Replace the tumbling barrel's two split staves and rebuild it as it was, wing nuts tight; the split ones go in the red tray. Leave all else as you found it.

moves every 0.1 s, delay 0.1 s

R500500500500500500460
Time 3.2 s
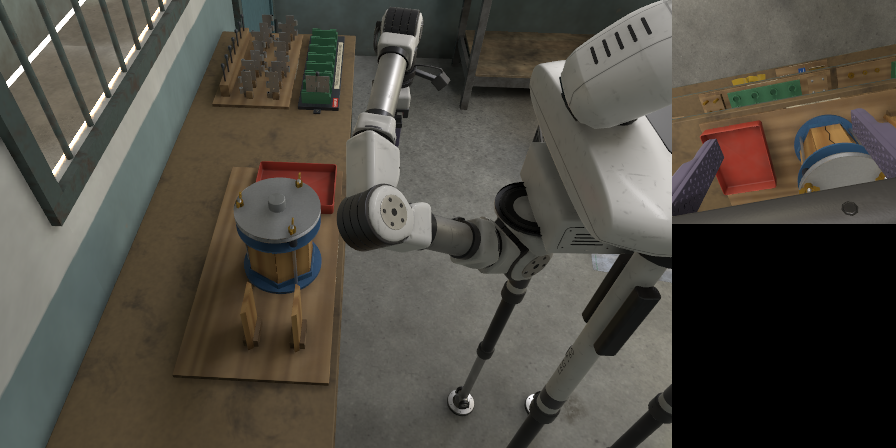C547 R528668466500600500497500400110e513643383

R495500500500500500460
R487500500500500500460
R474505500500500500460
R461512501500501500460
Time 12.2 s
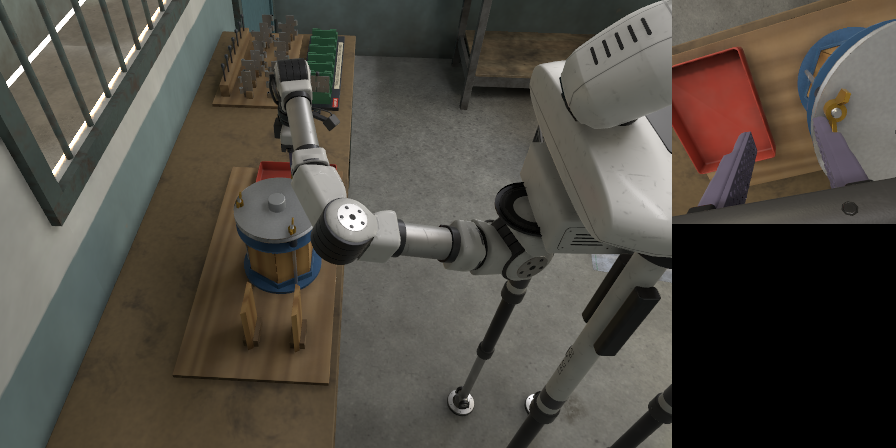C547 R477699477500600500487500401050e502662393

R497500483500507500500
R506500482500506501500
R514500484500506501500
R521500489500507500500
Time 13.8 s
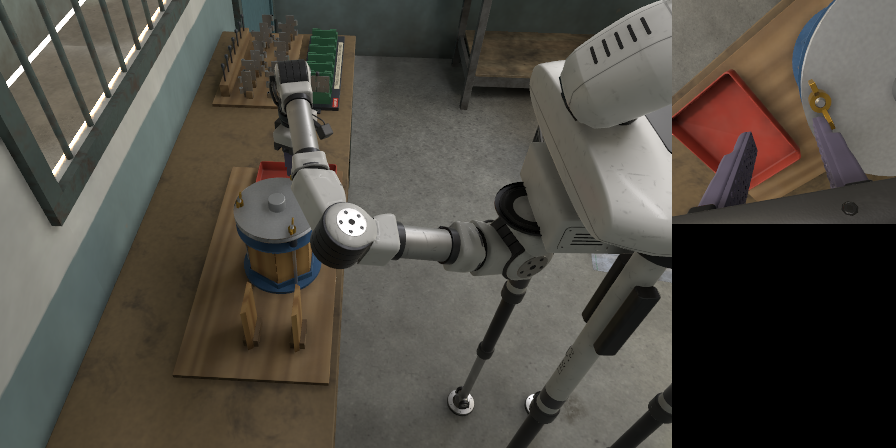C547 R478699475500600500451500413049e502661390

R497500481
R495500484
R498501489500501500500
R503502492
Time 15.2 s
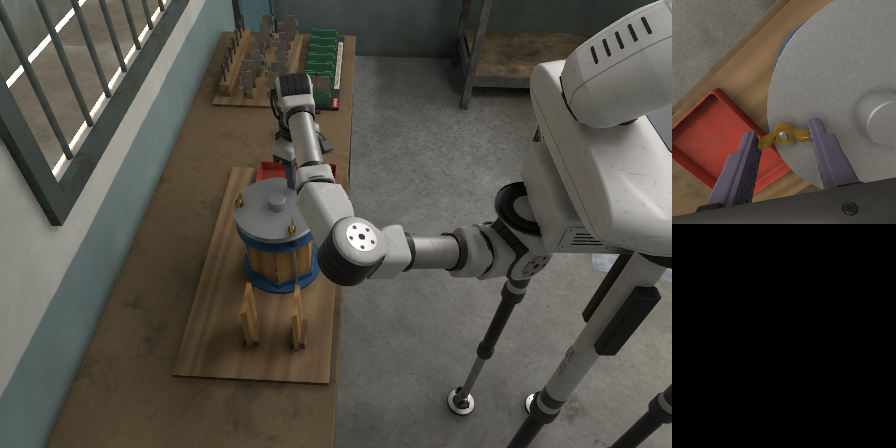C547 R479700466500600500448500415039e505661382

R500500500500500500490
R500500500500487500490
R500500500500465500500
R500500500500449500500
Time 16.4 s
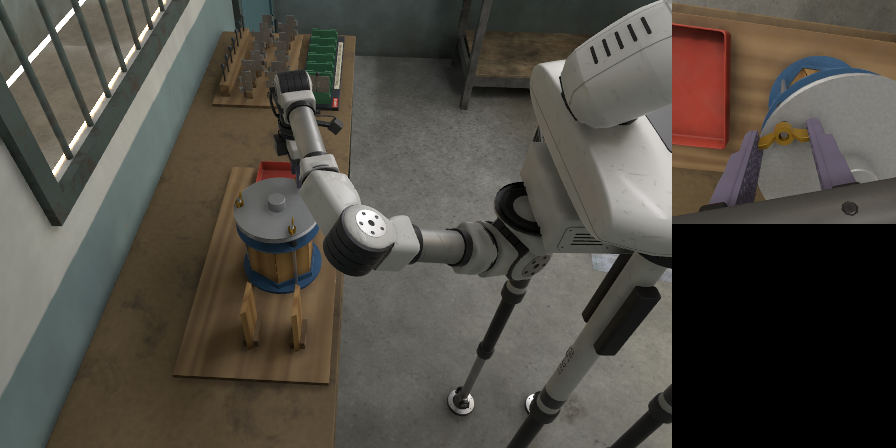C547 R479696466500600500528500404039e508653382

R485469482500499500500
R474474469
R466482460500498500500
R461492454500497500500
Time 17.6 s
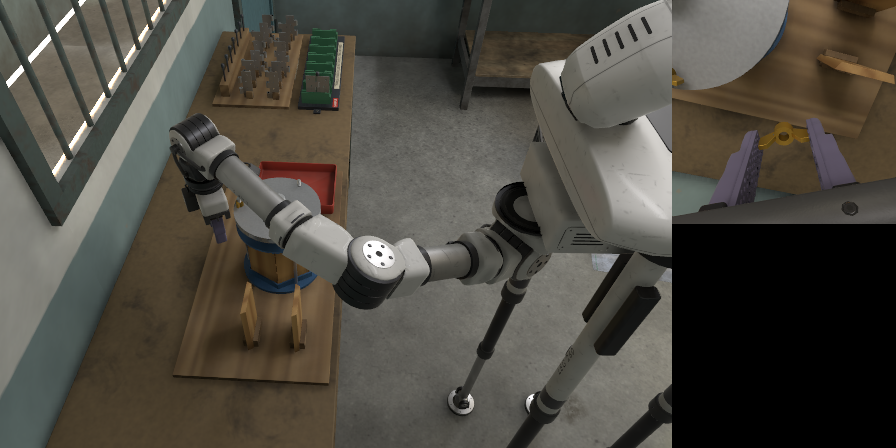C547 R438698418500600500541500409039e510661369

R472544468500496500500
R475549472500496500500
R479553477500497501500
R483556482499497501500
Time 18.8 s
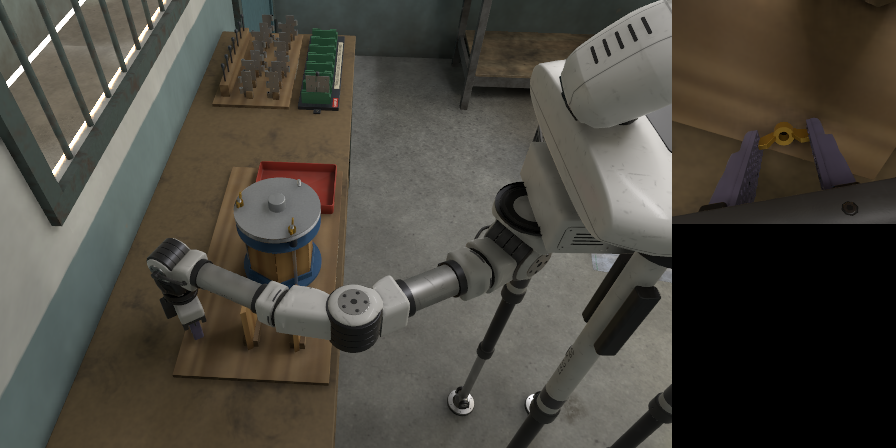C547 R423750401500600500548500412039e506688367

hold
hold
R500502501
R500500501500500500514
hold
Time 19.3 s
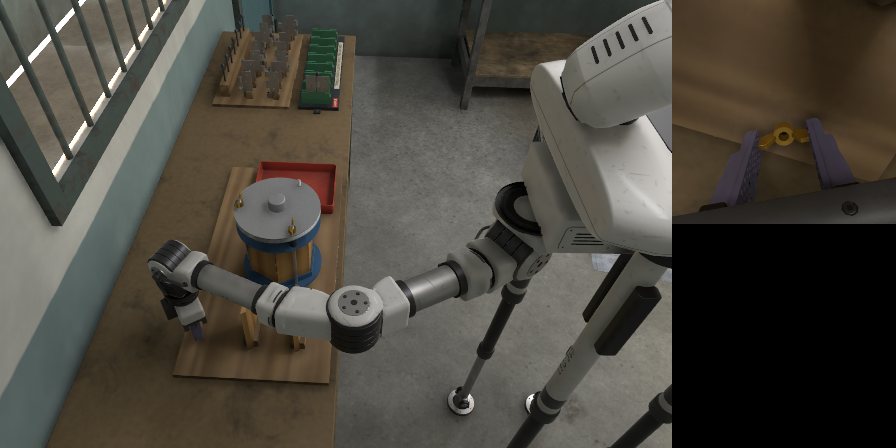C547 R423750401500600500548500412039e506688367

hold
R500500500
hold
hold
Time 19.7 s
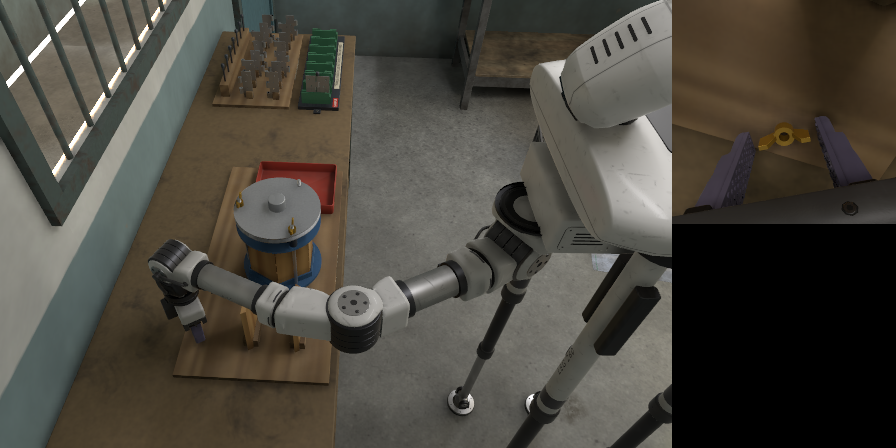C547 R423750401500600500548500412053e506688367

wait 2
R500486500
R501471500500499500500
R501454501500493500500
R503444502500486500500
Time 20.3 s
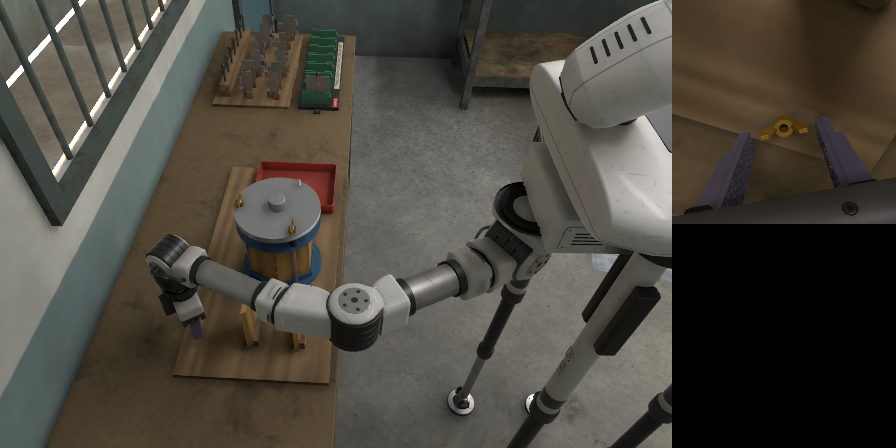C547 R423742401500600500549500413053e507682367

R506438504500473500500
R511438505500461500500
R515441508500453500500
R518447510500449500500
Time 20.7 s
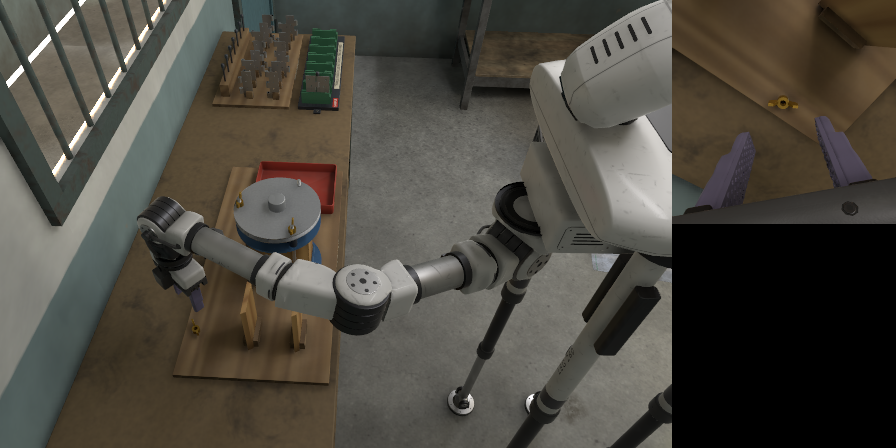C547 R426717403500600500582500442053e509669367

R521454513500447500500
R525460514500446500500e514469496
R529465516500446500500
R533469518500446500500
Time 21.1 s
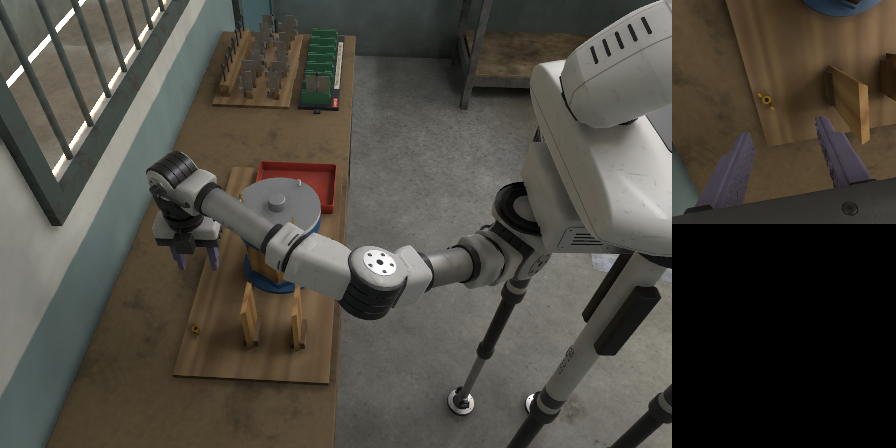C547 R436698408499600500599501515053e514656365

R537475521500446500500
R541480523501446500500
R546487526501448500500
R550494527501451500500e519485489
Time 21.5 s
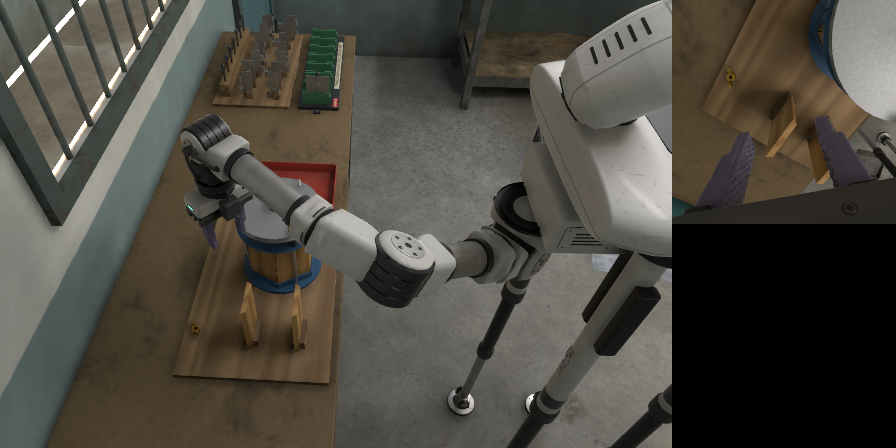C547 R452688417499600500560501580053e523645362

R551502528500459499500e509502486
R548508527500469499500e500516486
R537512521501481499500e494522489
R525514514501491500500e492523492
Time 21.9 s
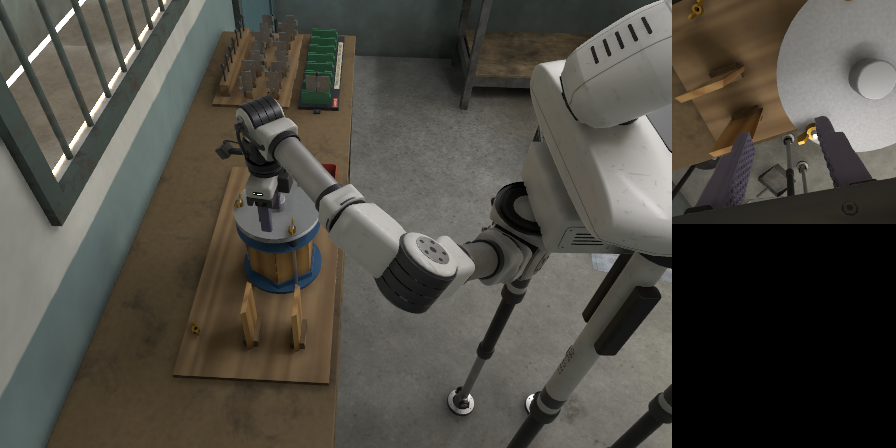C547 R472689428499600499511501599053e525648357

R513510507e493516496
hold
hold
hold
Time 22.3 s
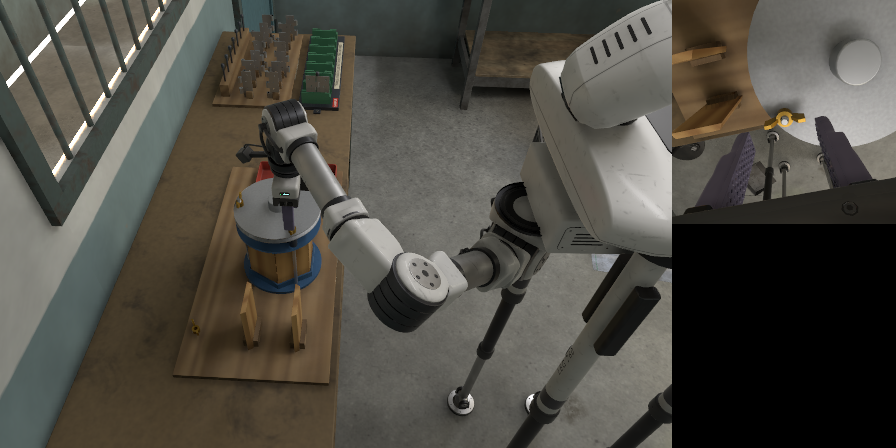C547 R477693431499600500506500600053e524652355

R500509500
R500518501
R500522501
R500519500
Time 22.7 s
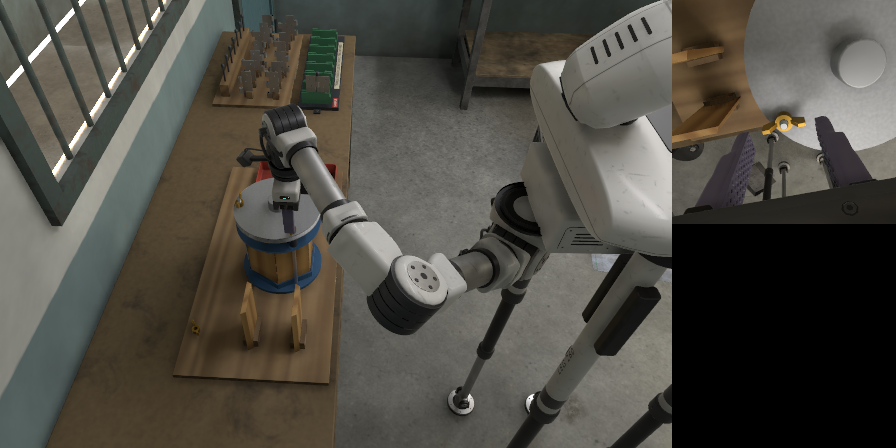C547 R477697431500600500507500600053e523655355

R500512500
hold
hold
R500500500500500500460
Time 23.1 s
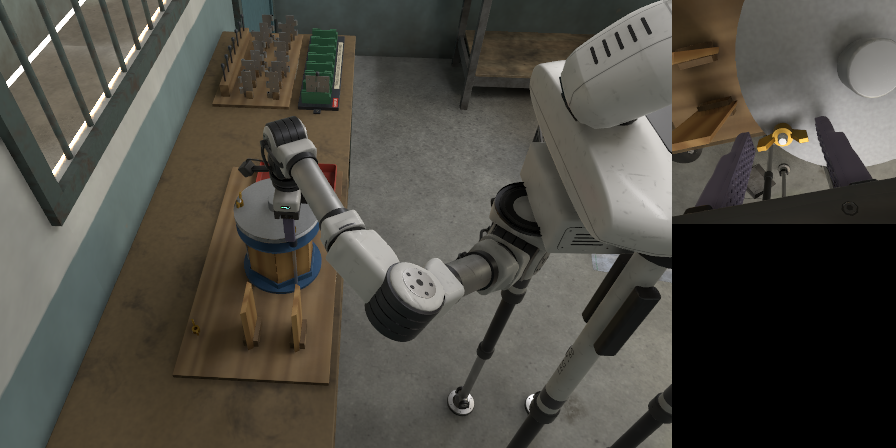C547 R477701431500600500507500600053e523656354

R500500499500500500460
R500500499500500500460
R500500500
hold
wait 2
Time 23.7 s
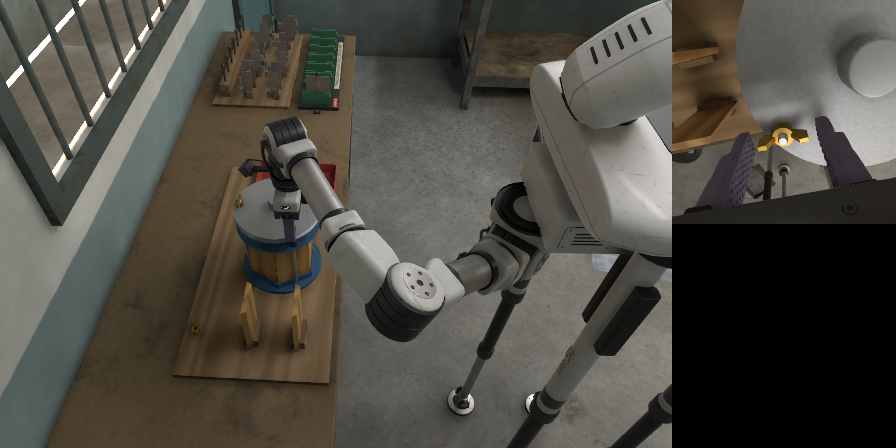C547 R477702431500600500507500600049e523656354

R500500500500500500460
R500500501500500500490
R500500501500500500490
R500500501500500500490
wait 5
R500500501500477500500
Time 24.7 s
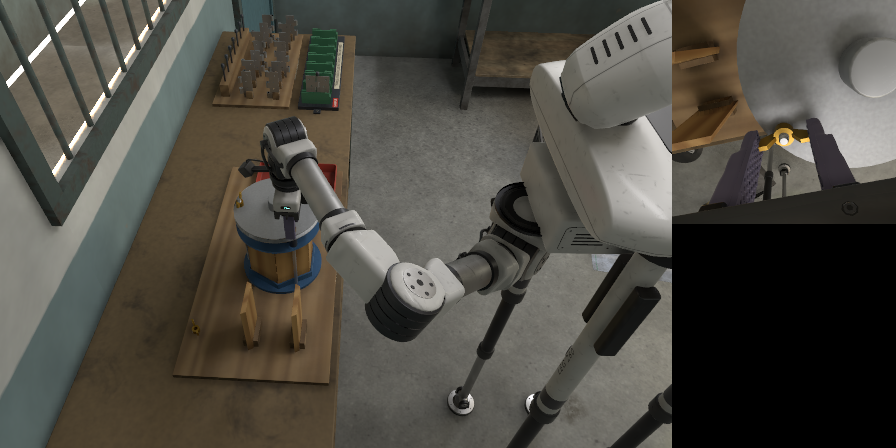C547 R477702431500600500507500600039e523656354

R500500501500454500500e503493501
R500500501500442500500e502495501
R500500501500445500500e497506500
R500500501500464500500
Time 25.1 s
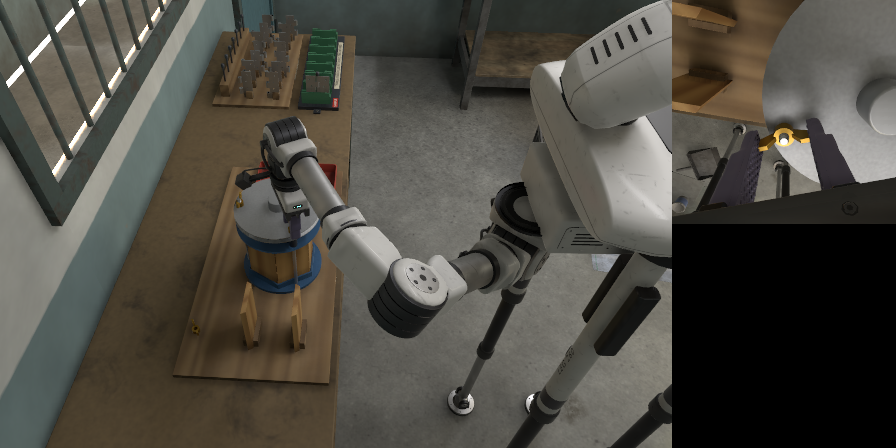C547 R477702431500600500448500585039e523655354

Re497506499
hold
R500500501500500500500
hold
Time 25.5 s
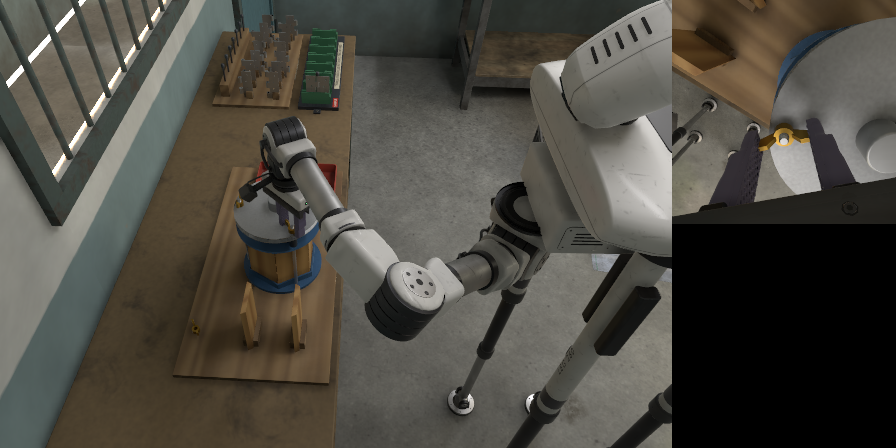C547 R477702431500600500430500572039e523656354

R500500501500500500511
hold
hold
hold
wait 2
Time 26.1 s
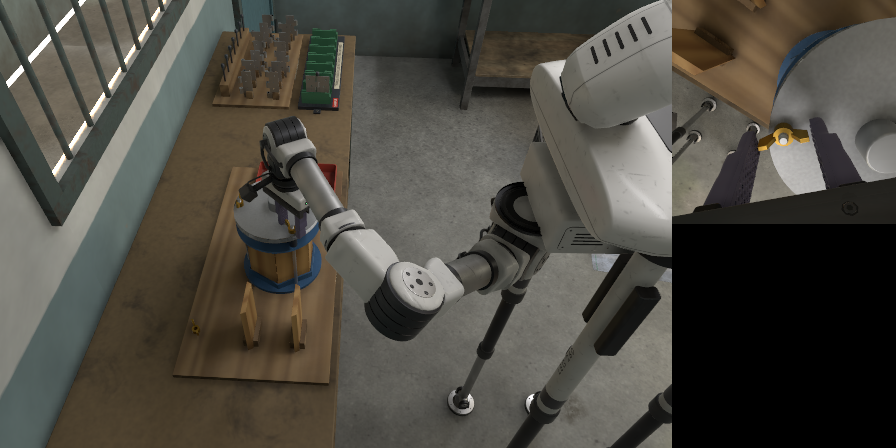C547 R477702431500600500430500572050e523656354

R501499500
R506497505
R512496509
R515496502
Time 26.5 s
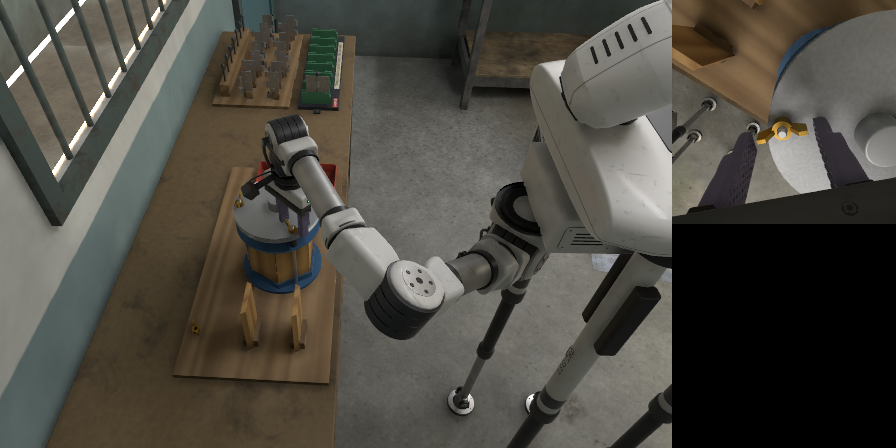C547 R480701433500600500430500572050e523655355

R512498492
R499500487501502500500
R487501487501504500500
R484500484500505500500
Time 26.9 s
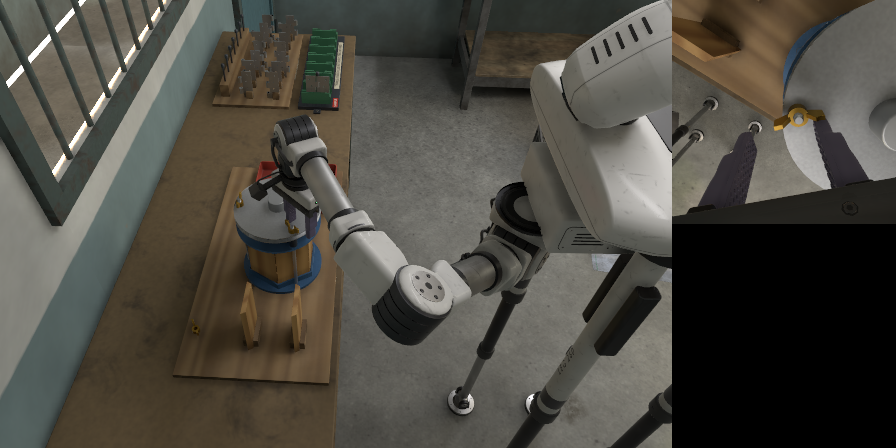C547 R480700429500600501433499574050e525656352

R487500480499506500500
R496500480499506500500
R504500483500506500500
R512500489500506500500
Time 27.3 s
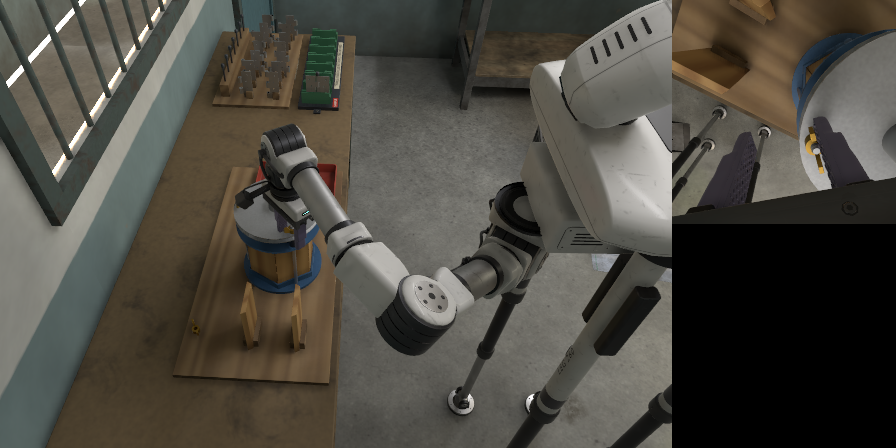C547 R478700422500600500439500579050e528658348

R518500495500507500500
R519499504500507500500
R517499511500507500500
R512499517500507499500
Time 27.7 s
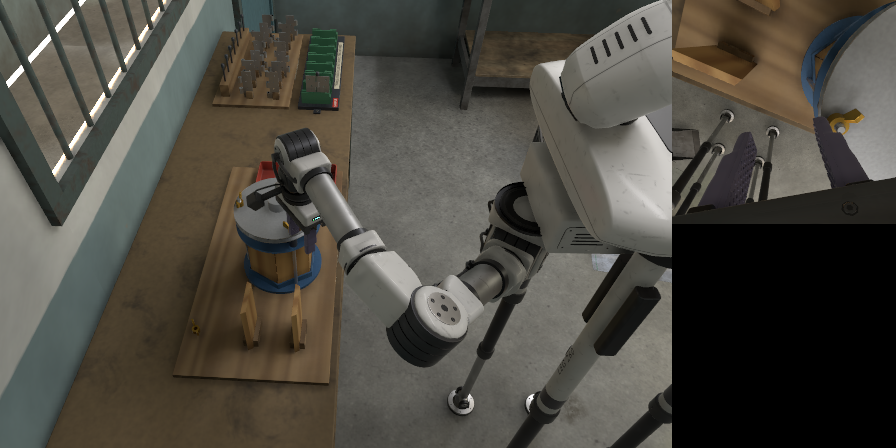C547 R485700422499600500447499585050e530658346

R504500518500507499500
R494500516500507500500
R487500512500507500500
R481500506500506500500e487507510
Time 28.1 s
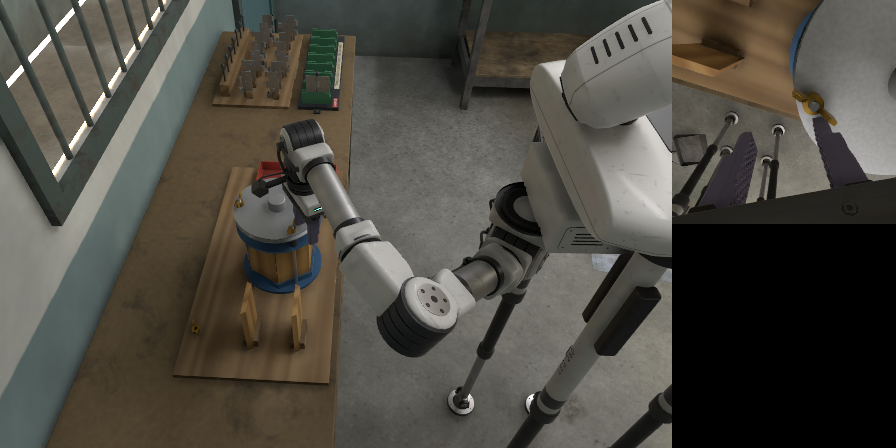C547 R484700428500600500456500590049e526658350

R477500498500506500500e490509506
R478500490501506500500e496507501
R483501485500506500500
R492500482500507500500
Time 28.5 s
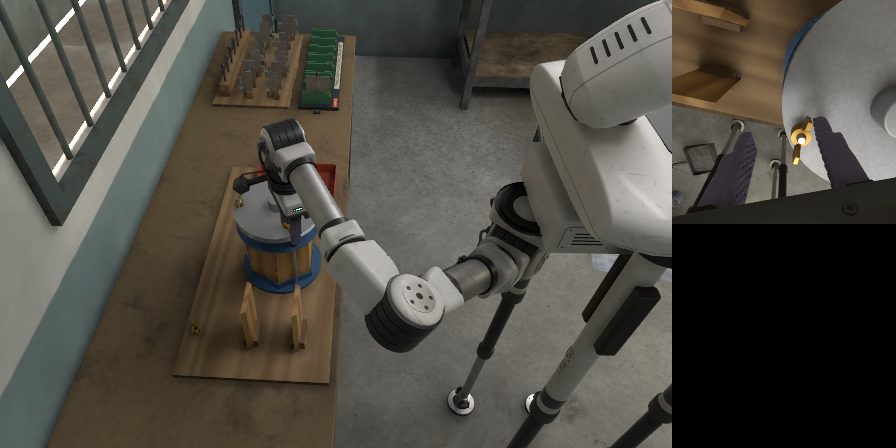C547 R475700426500600500464500593050e523661351

R500500482500507501500
R508499485500506501500
R515500490500506500500
R520499498499506500500
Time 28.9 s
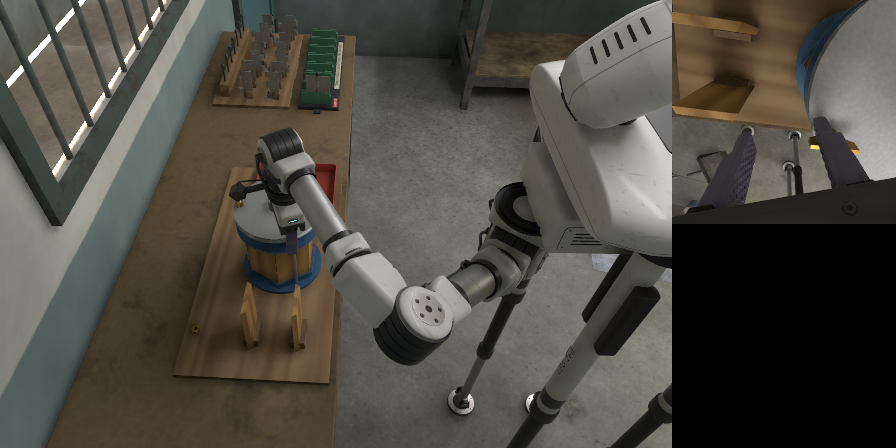C547 R478700420500600501473499596050e527662346

R520499506499507500500
R515499513500507500500
R508500516500507499500
R498500517500507499500
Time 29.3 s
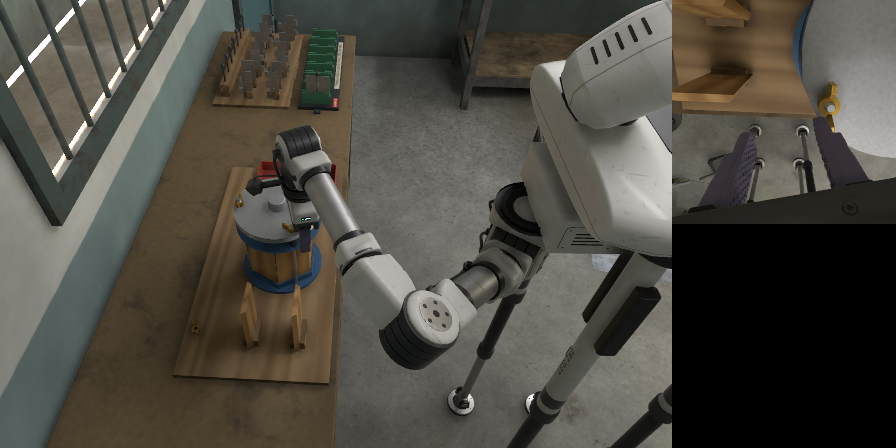C547 R484699423499600500482500598049e527662347

R490500516500507499500
R483500511501507500500
R478500505501506500500
R477501496500506500500
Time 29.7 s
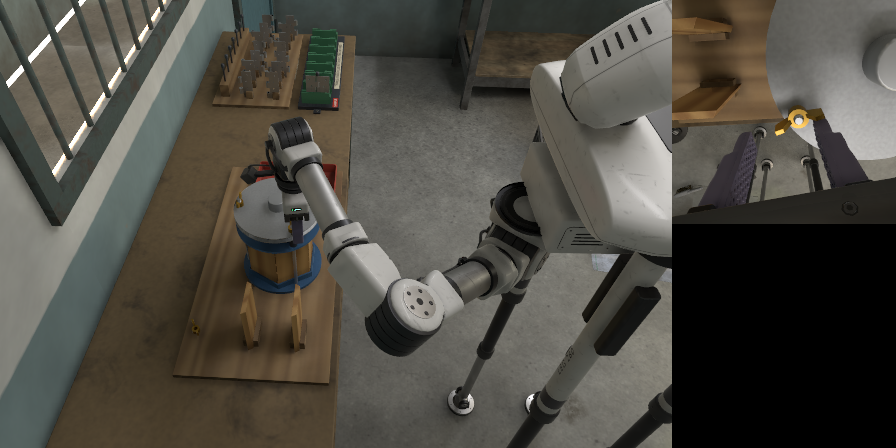C547 R478699428500600500492500600050e522662352

R479501490500506500500e499498502
R487500485500506501500e507492496
R496499483500506501500e511493491
R506499484500506500500
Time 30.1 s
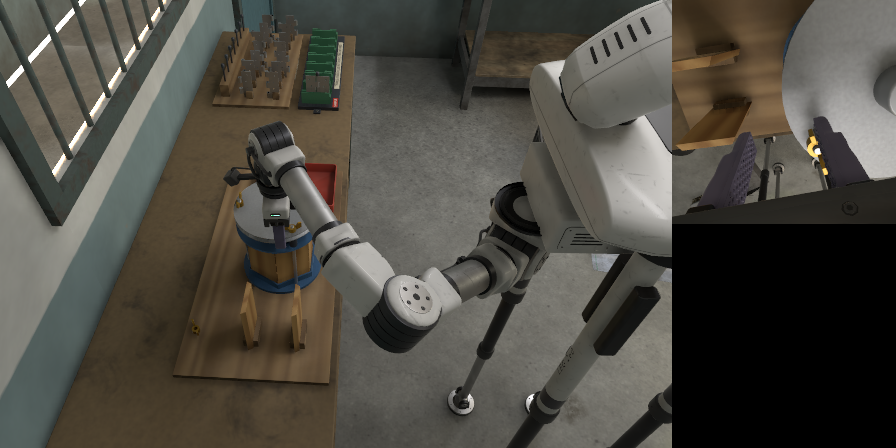C547 R472699423500600500501500600050e523660351

R513499487500507500500
R518499493500507500500
R520500500500507500500
R518500508500507500500
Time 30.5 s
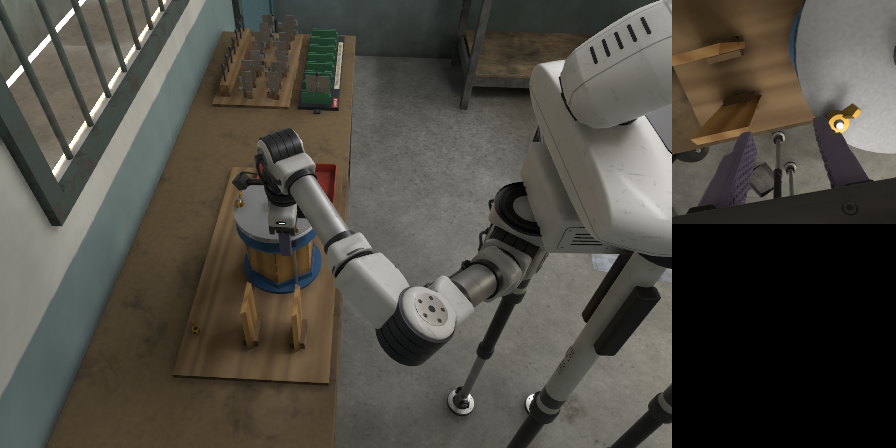C547 R478699420500600500510500599050e528661346

R512500513500507500500
R503499517500506500500
R495500518500507499500
R486500516500507499500
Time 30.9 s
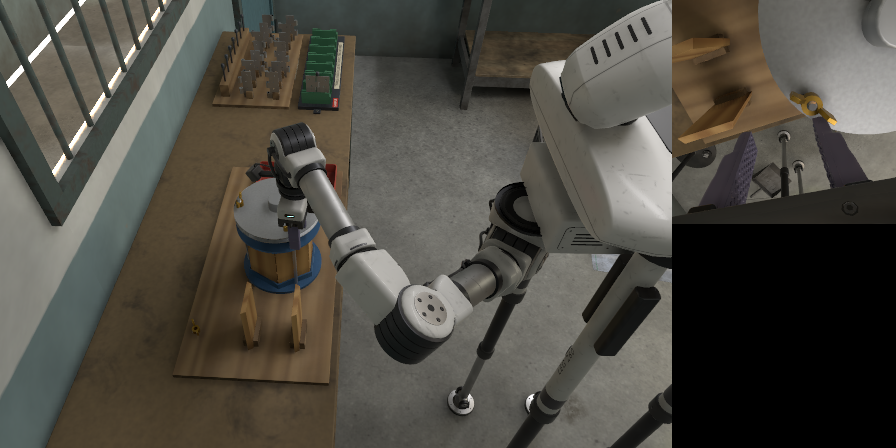C547 R480699425500600500520500598049e525661349

R479500511500507500500
R476500504500506500500
R478500496500506500500
R485500489500506500500
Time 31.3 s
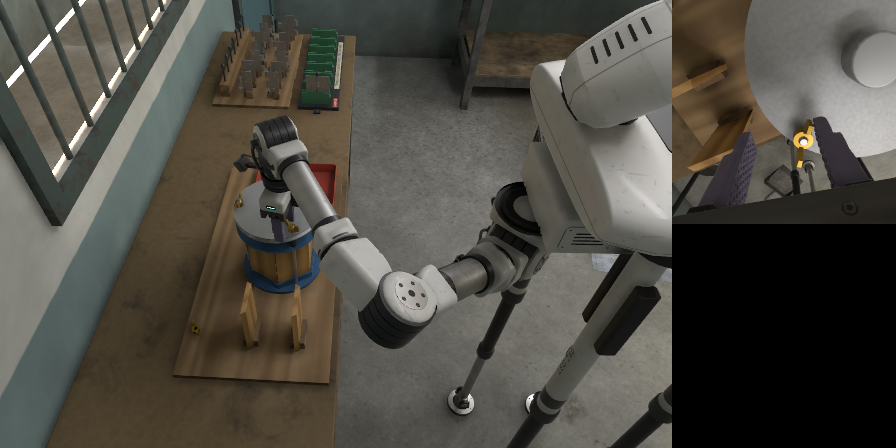C547 R472699428501600500529500596050e520661354

R492500485500506501500
R501500483500506501500
R509500483500506500500e514497486
R516499488500507500500e518488487
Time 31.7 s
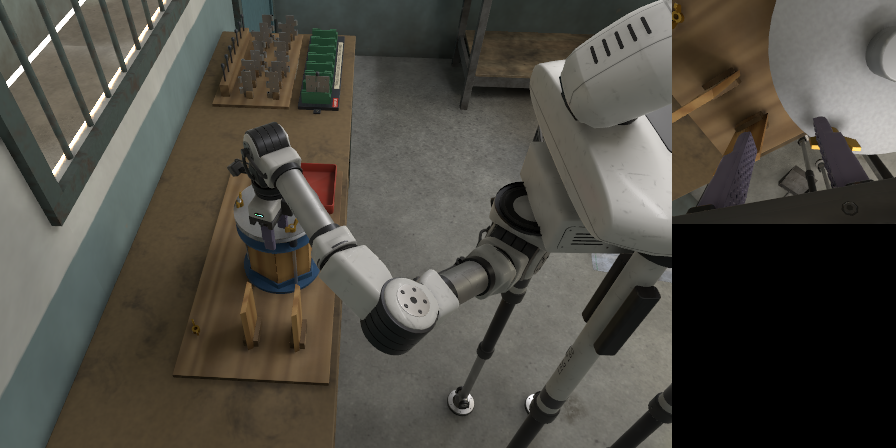C547 R471699422500600500537500593050e523662351

R520499494500507500500e515491489
R520499502500507500500e508496494
R514500509500507500500
R506500516499507499500
